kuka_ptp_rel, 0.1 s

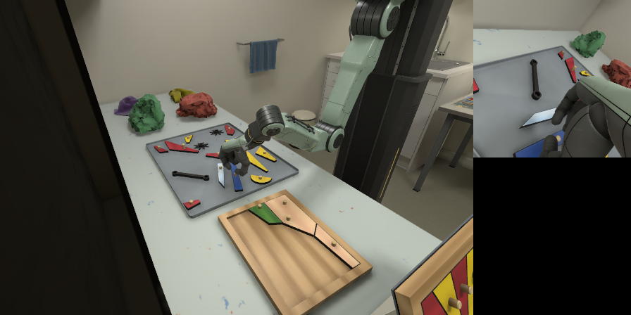R joints -6 15 107 -41 -109 63, 581 -73 62, 2 -2 -100, 25 -97 3, 9, tips 23 36 128, 24 77 130, 8 52 90, -13 48 79. Torso joints 606. Base. Camera 940 547 566, -44 -73 -53, -85 52 -2

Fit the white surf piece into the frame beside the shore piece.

PTP_REL {A1 2.46, A2 0.45, A3 -1.10, A4 0.06, A5 0.34, A6 0.72}
GRIP(9.4)
